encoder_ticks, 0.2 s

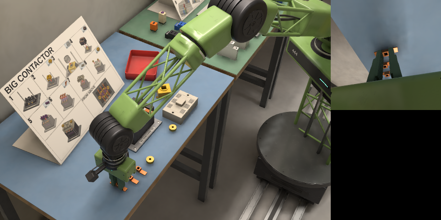R joints -19 61 60 0 59 -20, 1052 332 5, 0 0 -100, 62 -79 0, 15. Torso joints 629. Base. Camera 1154 1017 1024, -24 -66 -71, -94 34 1
1837,2744,2726,2046,2723,1826,15,629,0,0,2048

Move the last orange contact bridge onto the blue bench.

1837,2745,2725,2046,2723,1826,25,629,0,0,2048
